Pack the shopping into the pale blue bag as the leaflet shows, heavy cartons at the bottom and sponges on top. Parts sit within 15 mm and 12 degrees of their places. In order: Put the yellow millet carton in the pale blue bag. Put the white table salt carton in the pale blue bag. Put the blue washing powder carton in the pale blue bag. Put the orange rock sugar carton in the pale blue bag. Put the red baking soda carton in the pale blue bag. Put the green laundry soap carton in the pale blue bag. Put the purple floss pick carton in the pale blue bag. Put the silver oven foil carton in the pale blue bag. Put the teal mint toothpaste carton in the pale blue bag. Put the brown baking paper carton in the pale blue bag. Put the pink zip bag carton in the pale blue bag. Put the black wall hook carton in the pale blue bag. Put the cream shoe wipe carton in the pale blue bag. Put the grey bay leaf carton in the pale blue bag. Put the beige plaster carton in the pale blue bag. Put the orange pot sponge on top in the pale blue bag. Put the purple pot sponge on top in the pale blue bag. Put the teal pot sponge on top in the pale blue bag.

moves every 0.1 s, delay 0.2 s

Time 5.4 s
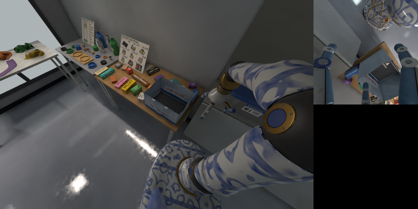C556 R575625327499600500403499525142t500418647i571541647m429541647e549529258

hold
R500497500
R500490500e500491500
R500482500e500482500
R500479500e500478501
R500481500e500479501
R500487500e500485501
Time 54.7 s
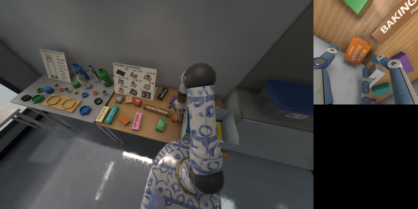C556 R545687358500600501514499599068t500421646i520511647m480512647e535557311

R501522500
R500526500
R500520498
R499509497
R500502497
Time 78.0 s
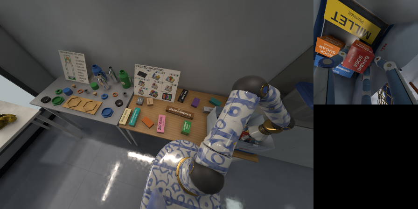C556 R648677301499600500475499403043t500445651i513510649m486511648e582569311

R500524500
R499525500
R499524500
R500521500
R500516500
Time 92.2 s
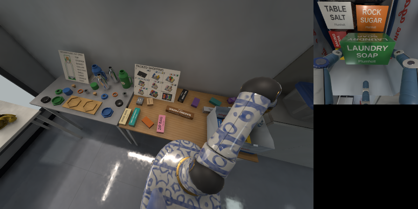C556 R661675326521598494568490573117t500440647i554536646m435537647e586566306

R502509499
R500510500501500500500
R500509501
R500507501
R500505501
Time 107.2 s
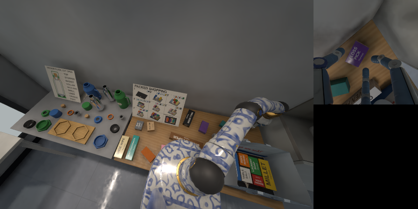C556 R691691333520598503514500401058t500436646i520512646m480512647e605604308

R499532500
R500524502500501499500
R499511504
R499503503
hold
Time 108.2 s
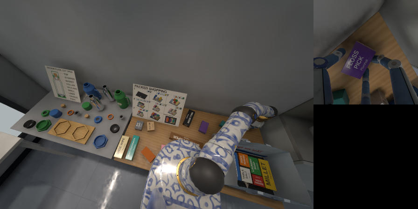C556 R690703334521598502513500401045t500449647i518510647m482510648e606612308

Rt500505503i495498501m505498501
Rt500506502i495498500m505498500
Rt500506503i496497500m505496500
Rt500507502i495494498m506494498
Rt500509501
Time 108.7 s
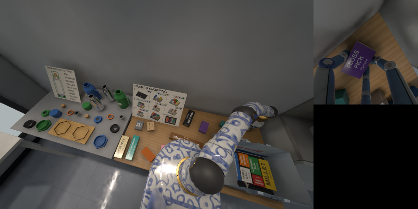C556 R690703334521598502513500401040t500449651i514509649m486509649e606612308

Rm504495498
Ri497495499m502495498
Ri498495499m502495499
R500499500
R500494500
R500486498
R498477493e495483506
R496472486500502500500
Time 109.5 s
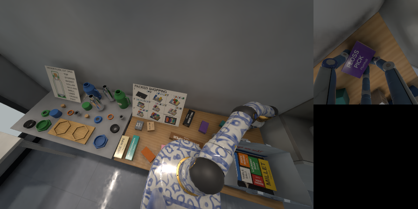C556 R690702333521598502513500401038t500450652i513509649m487509650e605609308

R494467477500503500500
R492464469499504501500
R489462464499505501500
R489462462500506501500
R490461462500505501500
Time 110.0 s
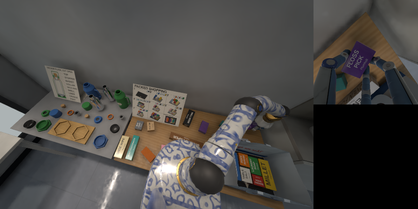C556 R687683320521598501507500400038t500450652i513508649m487509650e599591310

R491461462499505500500
R490462462499505500500
R490462462499505501500e489472490
R491463462499505501500e491475489
R491464461499505501500e491475488
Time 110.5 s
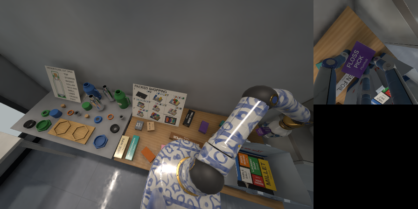C556 R682665302521598500499501400038t500450652i513508649m487509650e593572305

R489471457500506501500e493477486
R488481454500506501500
R488492451499506501500
R488502450499507500500
R489514453500506500500
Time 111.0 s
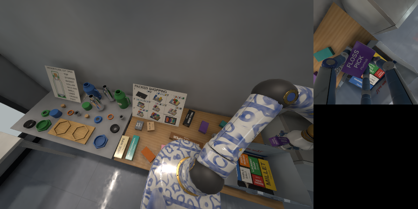C556 R677650279521598499489501401038t500450652i513508649m487509650e590560297

R489523458500505501500
R490530462500505501500
R491533465499505500500
R493528472499504500500e515509492
R494520481500503500500e511507494
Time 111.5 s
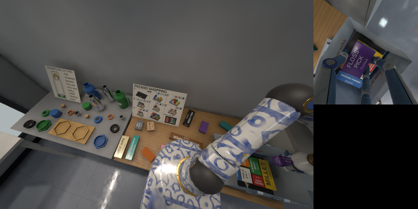C556 R672661256520598497479501402038t500450652i513508649m487509650e597560289

R496512488e507504496
R498507493
R499504496
R499502498
hold
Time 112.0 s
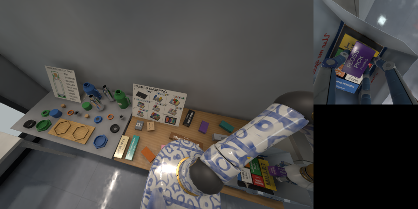C556 R670670248520598496476501403038t500450652i513508649m487509650e601562287

hold
hold
R502506500500501500500
R504514500500501501500
R503523500
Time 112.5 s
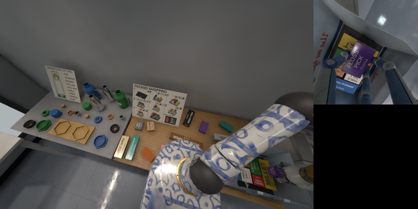C556 R670671247520598496475501403038t500450652i513508649m487509650e602563287

R501529501
R500525501
R500518500
R499511500
R499507500
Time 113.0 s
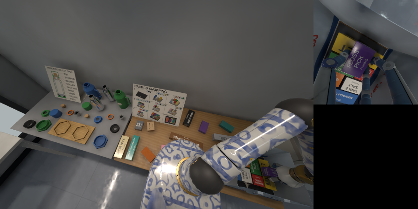C556 R670684248519598495475500403038t500450652i513508649m487509650e608570286

R500503500
hold
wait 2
Rt500484498i504503500m496503500
Rt500487498i505502500m495502500
Rt500488498
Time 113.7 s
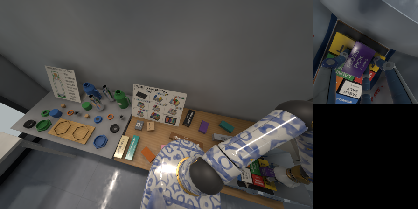C556 R670686248519598495475500403039t500448652i513508649m487508650e609571286

Rt500496497i505502500m495502500
Rt500496496i505502499m495502499
Rt500498497i504502499
Rt500503498i504503499m496502499
Rt500507499i504503499m496503499
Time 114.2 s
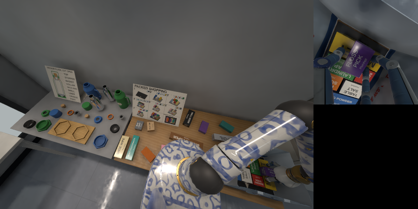C556 R670686248519598495475500403058t500435648i520512648m480512649e609571286

Ri504503499m496503499
Ri504502499m496502499
Ri505503499m495502499
Ri506503499m495503499
R500499500i512506500m489506500
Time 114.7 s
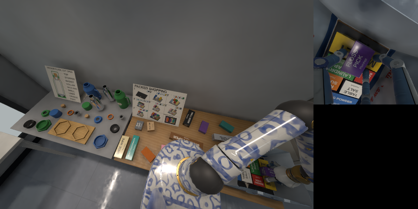C556 R670686248519598495475500403062t500442646i526515647m475515647e609571286

R500493500i512506500m488507500
R500484500i509505500
R499472499
R499462500
R498458503
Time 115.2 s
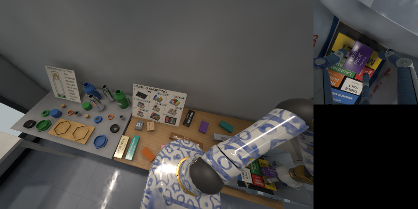C556 R670679247519598495475500403081t500442646i538522647m462522647e606567286

R497460508500500501500
R492468518500500503500
R486477529500499504500e477492518
R481484539500498504500
R478488545500498505500
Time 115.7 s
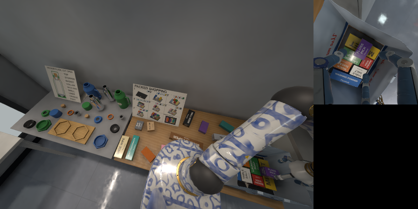C556 R665659257516599496476500403082t500442646i539522647m462522647e594558291

R477492547501498506500
R476494549501497506500
R476497549501497505500
R476499549501497505500
R476501548501498506500
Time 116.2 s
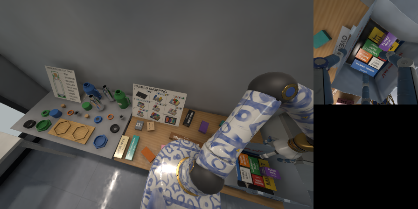C556 R652656283508600498481499402082t500442646i539522647m462522647e579555300

R478503545502498505500
R482509537502498504500
R487517527501498503500
R492530516501499502500
R496542508e512521513
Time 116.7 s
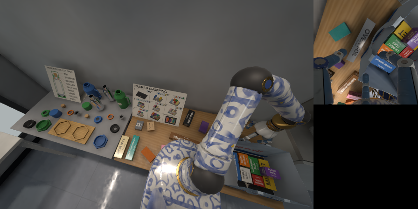C556 R642661302500600499484499401082t500442646i539522647m462522647e571557307

R499549502
R500549500
R500540499
R500528499
R500518500
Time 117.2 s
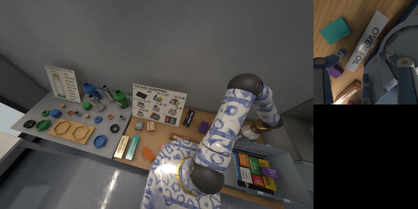C556 R641683303499600499484499401082t500442646i539522647m462522647e579569313

R500511500
R500506500
R500503500
hold
hold
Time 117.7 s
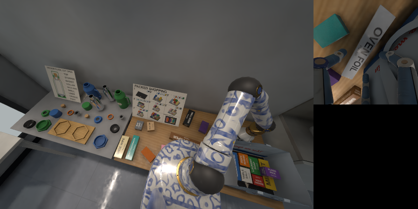C556 R641690303500600500484500401082t500442646i539522647m462522647e582572313

hold
R499503500500500501500
R498507500
R499511500499501500500
R499515499
R499523500
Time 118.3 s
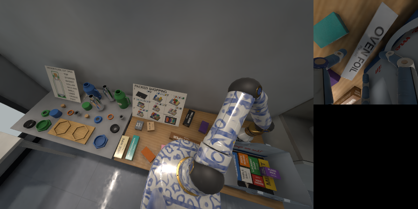C556 R641692303499600499484499401082t500442646i539522647m462522647e583574314

R500527500
R501520502
R501509503
hold
R500500501
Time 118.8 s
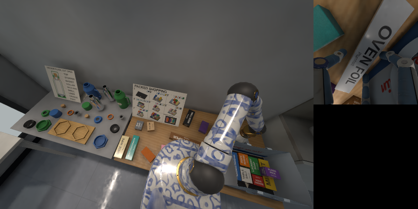C556 R641702304499600499483499401082t500442646i539522647m462522647e586581315

hold
hold
hold
Rt500516500i494496501m506496501
Rt500509502i496498502m504498502
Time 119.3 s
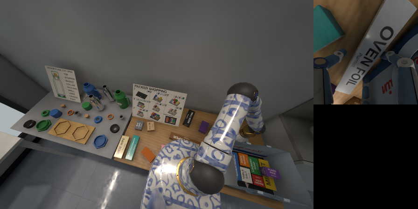C556 R641703304499600499483499401082t500442647i539522647m462522647e586581315

Rt500507503i496498502m504498502
Rt500506503i496498502m504498502
Rt500508502i496498502m504498502
Rt500511501i496498502m504497502
Rt500511500i496497501m504497501
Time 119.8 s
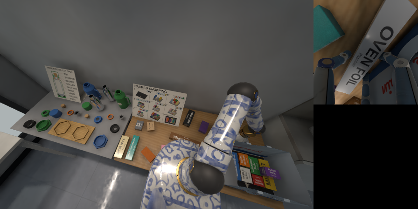C556 R641703304499600499483499401063t500457650i533519650m468519650e586581315

Rt500512500i496497502m505497501
Rt500513499i497496501m505496501
Rt500514498i497495501
Ri495492500m505493500
Rt500512498
R500500500
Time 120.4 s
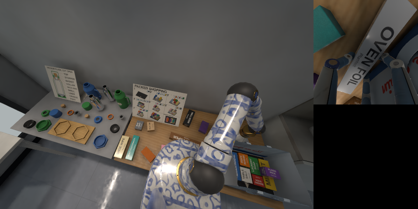C556 R641702304499600499483499401058t500462651i531520653m470520653e586581315

R500494500
R500484500e493492500
R500470500e488483498
R500459499e484476496
R500450499
R500446500
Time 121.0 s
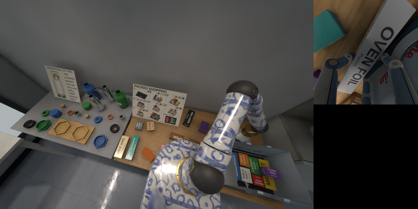C556 R641693304500600499483499401058t500462651i531520653m470520653e581574314

R500445500
R500444500
R501446497
R501450493
R502461485500501501500
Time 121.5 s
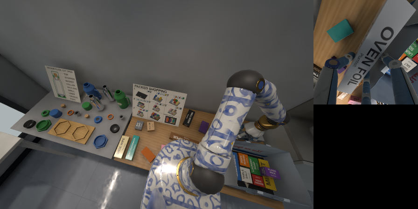C556 R641662304500600499483499401058t500462651i531520653m470520653e571558308

R502474475
R503485461500501500500e504490487
R504492450500502500500
R504497445
R504499445500502501500
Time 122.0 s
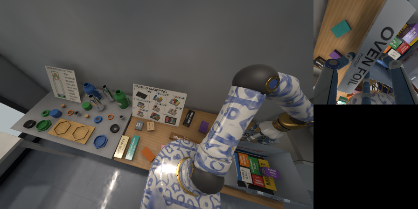C556 R642650290500600500482500402058t500462651i531520653m470520653e571551300

R504501445499502500500
R504503445499502500500
R504508447500502500500
R504514450500502500500
R503524459
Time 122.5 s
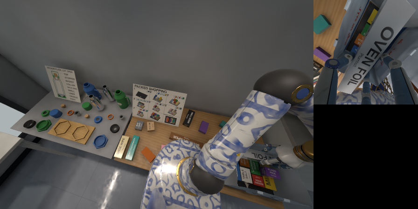C556 R645650261499600500478500402058t500462651i531520653m470520653e582548289

R501531470499501500500
R501530482
R501526491
R500518496500500499500
R499511499
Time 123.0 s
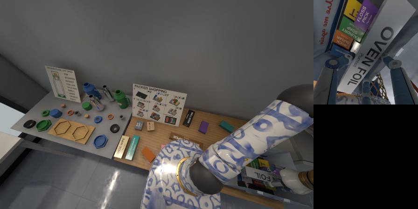C556 R646665244499600500476500403058t500462651i531520653m470520653e596555284

R500505500
R500503500
hold
hold
hold
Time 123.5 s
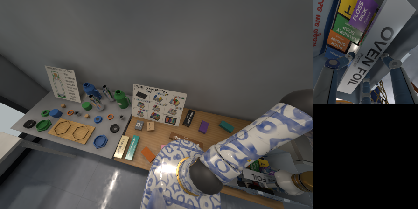C556 R646670243499600500476500403058t500462651i531520653m470520653e598556284

R501501501499501500500e500504505
R501503501498501499500e500505507
R501506501
R500509501
R500519501
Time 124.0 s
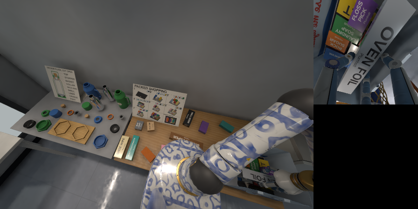C556 R647671243500600498475498403058t500462651i531520653m470520653e598558285

R500528500499500500500
R500525500
R500518500
R500510500
R500506500
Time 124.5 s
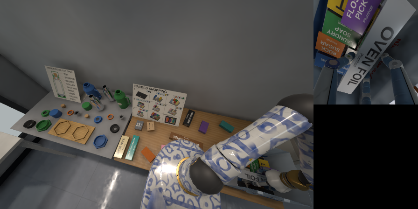C556 R647683244500600497475497403058t500462651i531520653m470520653e604564286

hold
hold
hold
Rt500491499i509505500m491505500
Rt500494498i509504500m491504500
Rt500495497i509504500m490504500
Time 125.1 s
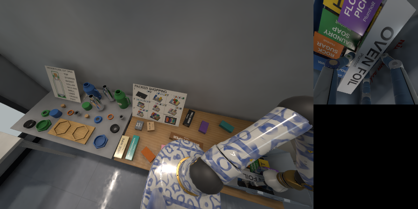C556 R647684244500600497475497403058t500462651i531520653m470520653e605565285

R500500500t500495498i505502499m494502499
Rt500493497i504502498m495502498
Rt500496498i504502498m495502498
Rt500499499i504502498
Rt500502500i504502498m496502498
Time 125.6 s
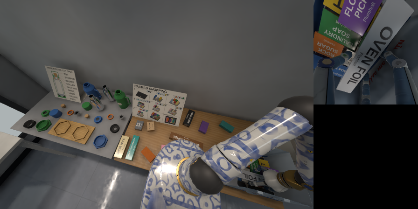C556 R647684244500600497475497403080t500452648i541524652m459524652e605565285

Ri504502498m496502498
Ri504502498m496502498
Ri504502498m496502498
Ri504502498m496502498
R500499500i502501498m498501498
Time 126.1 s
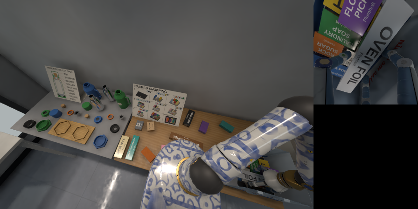C556 R647684244500600497475497403087t500453647i546527649m454527649e605565285

R500493500
R500484500
R500471500
R500461500
R498458504500499500500
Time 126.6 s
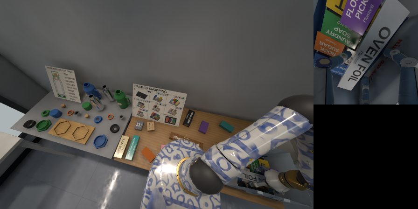C556 R647680244500600497475497403091t500453647i549528647m451528647e601561285

R495461509500496501500
R490471521500490501500
R486481532500485501500
R480489541500480501500
R477493546500477501500e465486510
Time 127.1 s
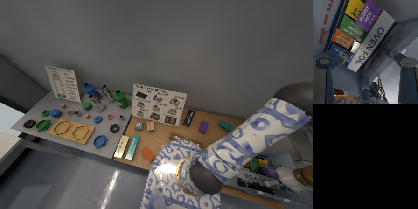C556 R643660252501600498489498401091t500453647i549528647m451528647e586549287

R474495548500474502500
R473495548500474502500
R471495547500473501500
R470496546500473501500
R469498545501472502500
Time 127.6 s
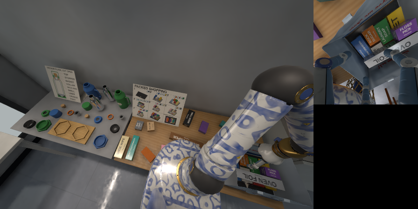C556 R630657274501600497530497405091t500453647i549528647m451528647e566542290

R467501544501471502500
R466503543501470501500
R464504541500470501500
R463505539500469501500
R462507537501468502500
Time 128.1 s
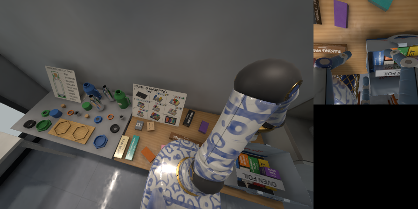C556 R612658298501600497575498434091t500453647i549528647m451528647e553538287

R461507535501468502500
R460507532500468501500
R458507529501468501500
R458507526501468502500
R458506522501468502500
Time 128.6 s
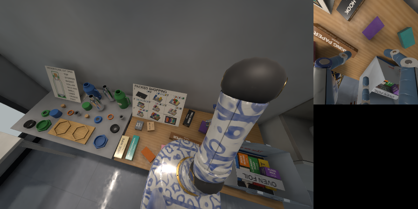C556 R590661316501600497599498488091t500453647i549528647m451528647e546537286

R457506520500468501500
R455506517500468501500
R455507515501469501500
R455507511501469502500
R454508508500468502500
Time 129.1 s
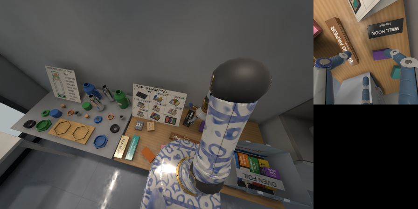C556 R567665327502600498589500546091t500453647i549528647m451528647e540538286

R453509505500468501500
R452511503500468501500e484504502
R452511500500468501500e483505503
R451512497500468501500
R450511494500469501500
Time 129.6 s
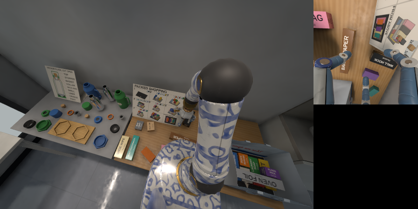C556 R541670330501600499548501588091t500453647i549528647m451528647e531539287

R450511491500469501500
R449511488500468502500
R448512486500468502500
R449511484500469501500
R449510482501470501500
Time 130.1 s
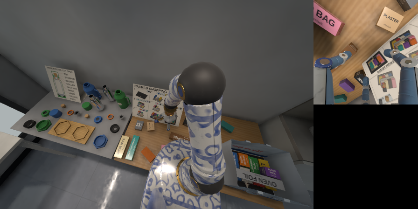C556 R512677324501600499484501599091t500453647i549528647m451528647e521542288

R450511478500471501500
R451511477500472501500
R452510476500473501500
R452510474500473501500
R453509473500474501500
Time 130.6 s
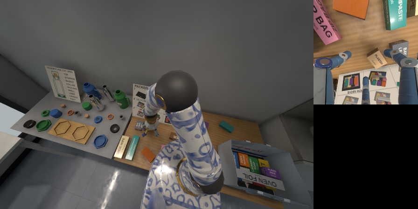C556 R488682314501600500439500580091t500453647i549528647m451528647e508547285

R455509473500475501500
R455509471500475500500
R457509471500477500500
R465507475500481501500
R476505482500486501500
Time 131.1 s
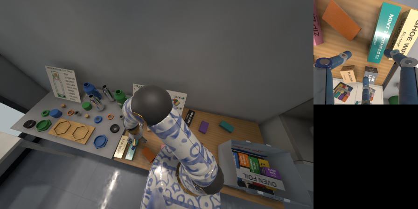C556 R461688297501600501408501539091t500453647i549528647m451528647e494553279

R485502489500492501500
R491501493500495501500
R495501497
R497501498500499500500
hold
